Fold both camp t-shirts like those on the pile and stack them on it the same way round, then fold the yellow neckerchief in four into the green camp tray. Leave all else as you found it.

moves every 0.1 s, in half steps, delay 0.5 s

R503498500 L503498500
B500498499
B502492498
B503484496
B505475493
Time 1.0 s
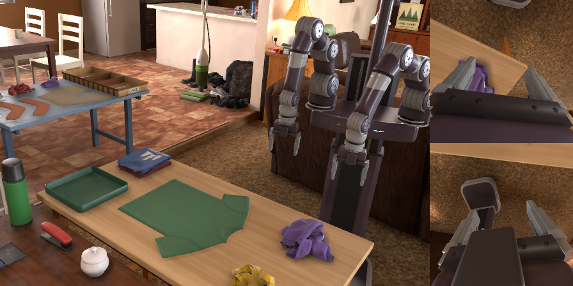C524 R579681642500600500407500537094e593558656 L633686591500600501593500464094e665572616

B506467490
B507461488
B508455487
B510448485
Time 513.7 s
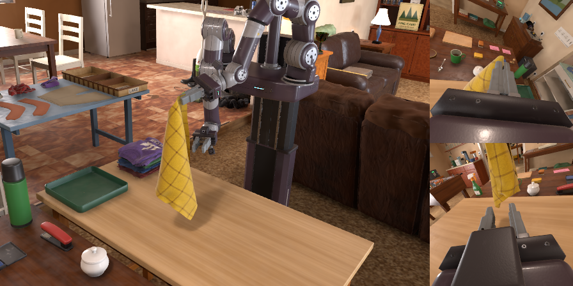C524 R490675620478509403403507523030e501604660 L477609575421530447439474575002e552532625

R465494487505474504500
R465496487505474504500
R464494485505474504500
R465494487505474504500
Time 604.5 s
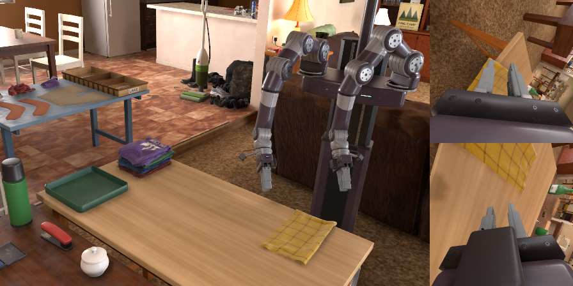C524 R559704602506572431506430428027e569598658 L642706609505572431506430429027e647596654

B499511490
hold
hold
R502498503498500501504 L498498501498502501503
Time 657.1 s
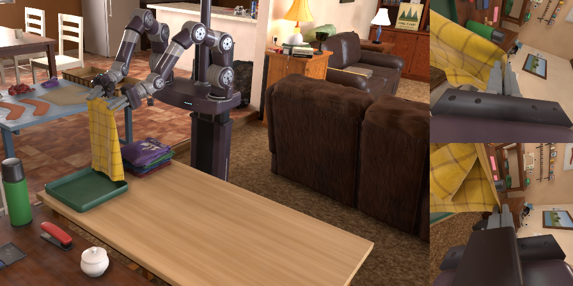C524 R375639655462537415477408469006e418568747 L401643637429537440477407470007e480574704

hold
hold
R500508503 L503510500501500502500
R498520504500502503500 L503520500
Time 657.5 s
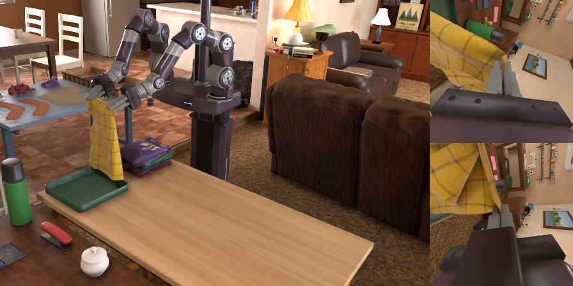C524 R375639655462538416477408469006e418568747 L401643637429537440477408470007e480574704

R498526501 L500524500
R498526501 L499524498
R497524500 L499524498500500500500
R497524500 L499524498
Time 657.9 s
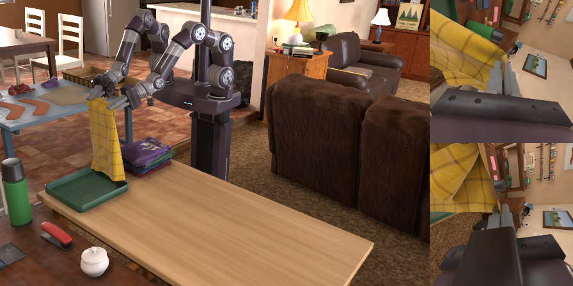C524 R375640655462538416477408469006e417568747 L401644637429537440478408469007e480574704

R496524498500502500500 L496522495
R494520495 L495524494
R491522492 L494524492
R490522490 L492522489502498499500
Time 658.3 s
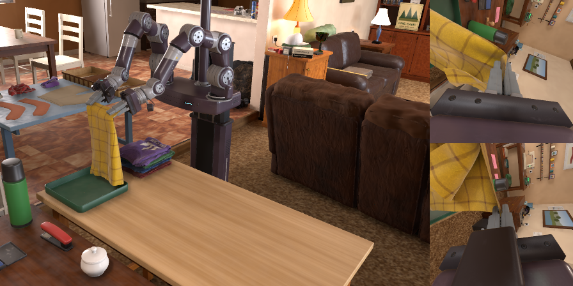C524 R374645655461537416478407469006e416571744 L401649636429537440478408469007e478577702

R489522486502500499500 L488520484
R486520481 L486518481
R485520479502502499500 L486518478
R483522477 L485520476500498497500
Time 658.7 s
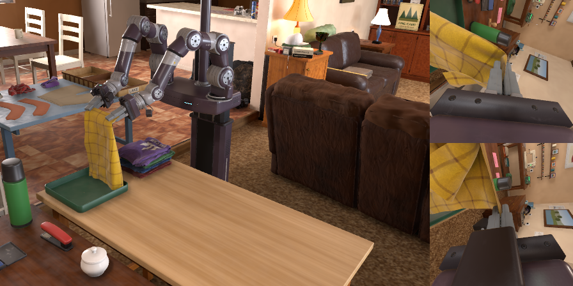C524 R373651653460537416478407470006e415575741 L399655635429537440478408469007e476580699

R485522476501500502500 L485520476
R486522478 L486522478
R487524479502500499500 L486524478500498500500
R486524478 L486524478
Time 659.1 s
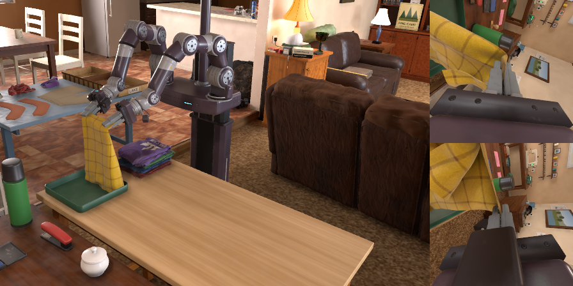C524 R369657648460538417477408469006e412581735 L396661630430538440477408468007e471586695

R485526479500502500500 L486524478
R485526479 L486526478502498499500
R486526478 L486524478
R485526479 L486526481
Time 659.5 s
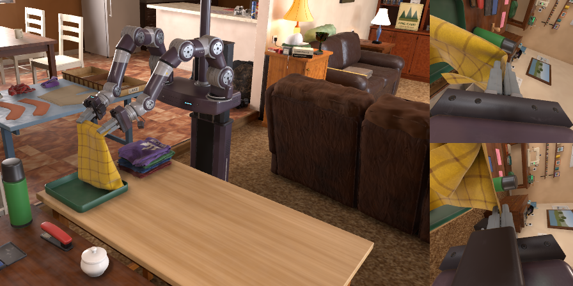C524 R366662642460539417477408468006e409587730 L392666624431540439477409467007e468592691

R485526479500500500500 L485526479499500498500
R486526478 L486526478499498498500
R486528478502502499500 L485524476
R483526477 L485526476502498499500
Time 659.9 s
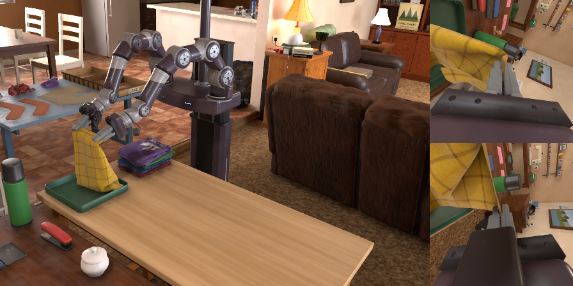C524 R362668638459540418476408468006e407593727 L389672619432540439476409466007e465598688

R481526474503500500500 L483526473
R480528473 L481526471
R480528473502500499500 L481528471502500499500
R483528473 L483528473500498497500
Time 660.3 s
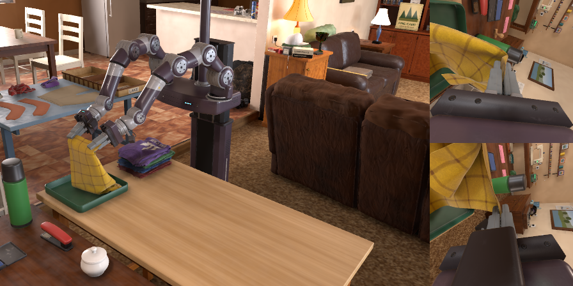C524 R359674632459540418476409467006e405601723 L385678614433541438476409466007e462605685

R485526476500502500500 L485524476
R487524482500502500500 L487522482
R493522488502500499500 L493522488502500499500
R497520492502500499500 L497520492
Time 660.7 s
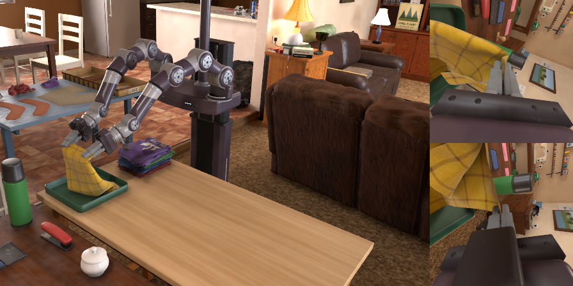C524 R354681626459542419476409466006e402610719 L381684607433542438475410465007e460615681

R499510498 L499510498500498500500
L501500502
hold
hold
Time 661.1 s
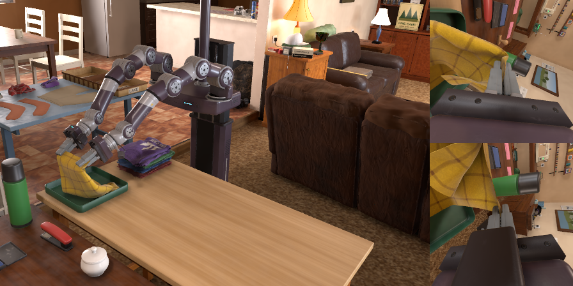C524 R350688620459543420474410465006e401622716 L377691602435544438474410464007e457627678

R504500502 L502500503
R509506508503500498500 L507506510503500498500
R515514517505500496500 L513512515505500496500
R519516523506500495500 L517514520506500495500
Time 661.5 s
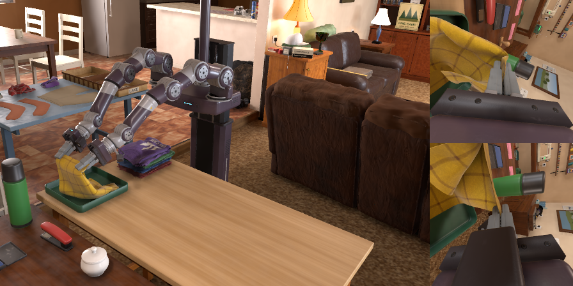C524 R350689619459543420474410465006e400624716 L377693601435544438474410464007e457630678

R520516527506500495500 L519516523506500495500
R520516527506500495500 L519516526506500495500
R522518526506500495500 L519518526508500494500
R522520526508500494500 L519516526508500494500
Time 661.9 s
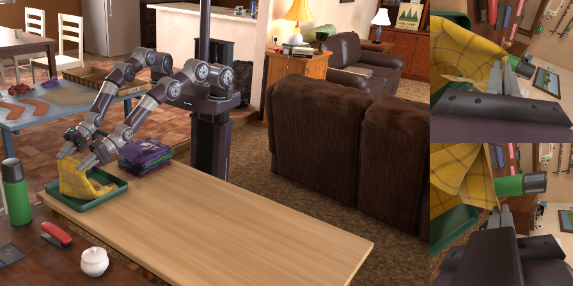C524 R351691621460546421473411463006e401624716 L378695603436546439473412462007e457629678

R520520527508500494500 L521518525506500495500
R519520526508500494500 L521520525506500495500
R519522526508500494500 L518520524508500494500
R519522526508500494500 L518522524507500492500
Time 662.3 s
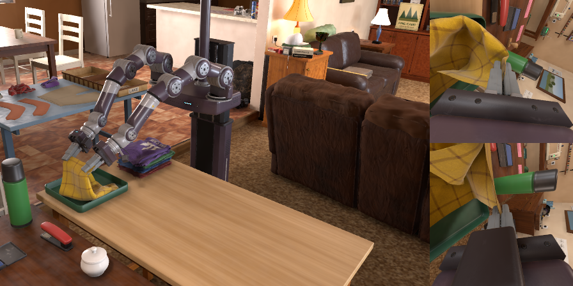C524 R355695626461550423470414459006e402621717 L381698607437551441470414458007e458626679

R521526525508500494500 L517522523507500492500
R519526523508500494500 L518524524508500494500
R518526524508500494500 L517526523508500494500
R517526523508500494500 L515526521508500494500
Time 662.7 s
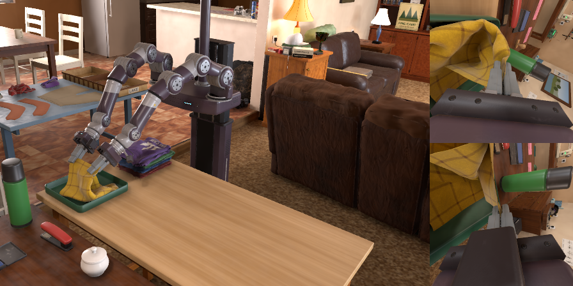C524 R359700631463556426467418454006e403619717 L385703612439556444467418453007e458623680

R515526521508500494500 L515524521508500494500
R514524519506500495500 L513522518508500494500
R513524518506500495500 L512522516506500495500
R512522516506500495500 L512522516505500494500
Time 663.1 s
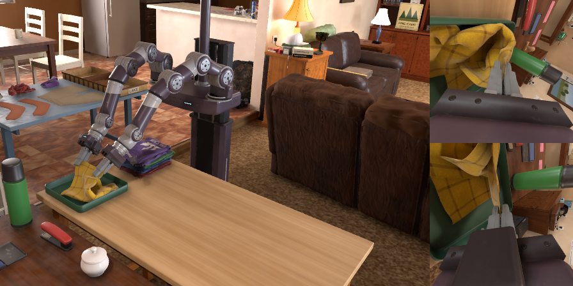C524 R363706636466562430463422449006e403618718 L389708617442562447463422449007e458622681

R512520516506500498500 L512522516505498494500
R511520514506502498500 L509520516505500496500
R509520513505502496500 L508518514505500496500
L505510506
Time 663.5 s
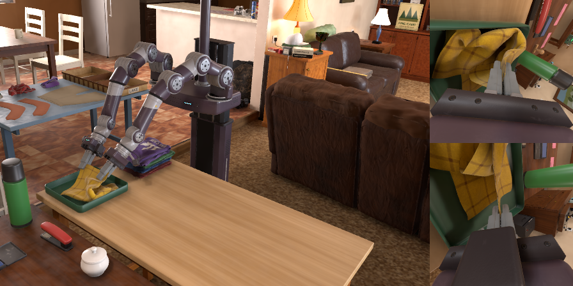C524 R366713641469568434460427445006e404619718 L392715621445568451460428444007e458623681

R502502503
hold
hold
hold
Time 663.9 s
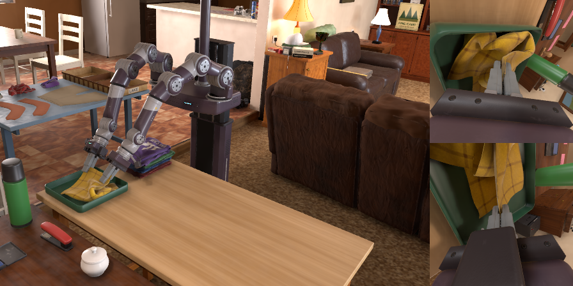C524 R368717643469571437458430442006e404621717 L394719624448571453458431441007e458625681

hold
hold
hold
hold
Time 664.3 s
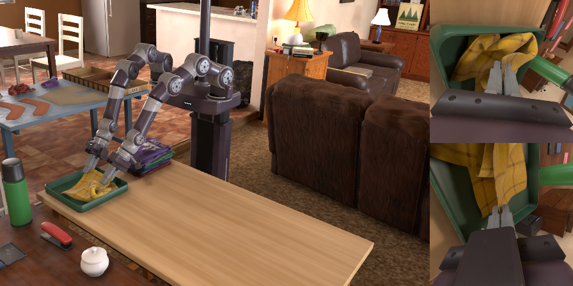C524 R369719644470572437457431442006e404622717 L394720624449572454457432441007e458626681

hold
hold
hold
hold
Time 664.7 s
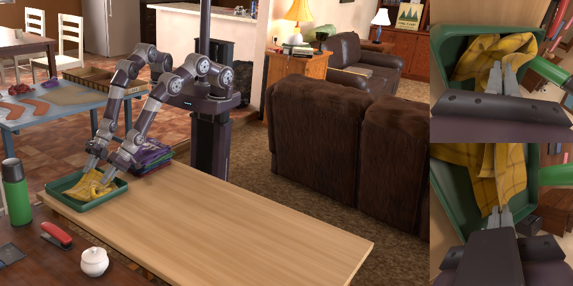C524 R369719644470572437457431442006e404622717 L394720624448572454457432441007e458626681

hold
hold
hold
hold
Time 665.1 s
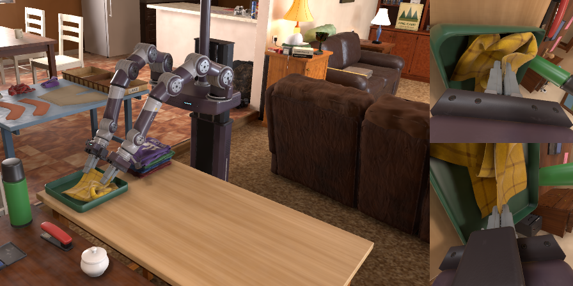C524 R369719644470572437457431442006e404622717 L394720624448572454457432441007e458626681

hold
hold
hold
hold
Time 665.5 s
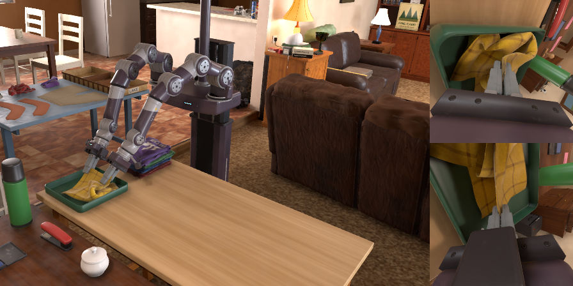C524 R369719644470572437457431442006e404622717 L394720624448572454457432441007e458626681

hold
hold
hold
hold
